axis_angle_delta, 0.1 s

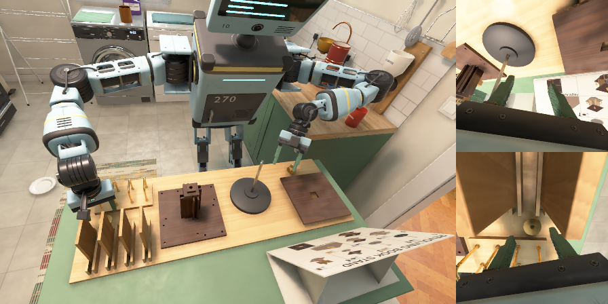R 450 -529 73, 0 0 -100, 26 -97 0, 64. L 422 116 166, 48 -35 -80, 59 81 0, 65. Base. Camera 880 -309 749, -66 27 -70, 25 96 13

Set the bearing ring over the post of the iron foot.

right position: 0.0 0.0 0.0
left position: -1.8 -0.9 -1.1; rotation: -0.11 -0.13 -0.99 9.4
